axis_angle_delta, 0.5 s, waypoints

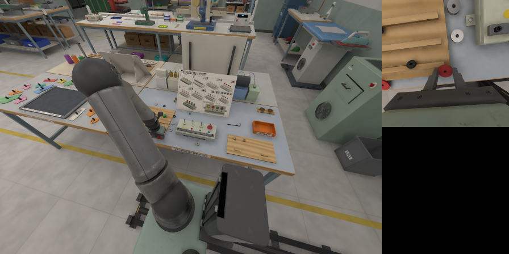R 278 -370 27, -1 -18 -98, -100 3 0, 36. Base. Camera -48 75 736, 16 -62 -77, -97 -25 0

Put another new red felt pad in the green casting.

position: -6.3 -3.7 5.0; rotation: -0.80 -0.60 0.06 0.2; gripper: 2.8
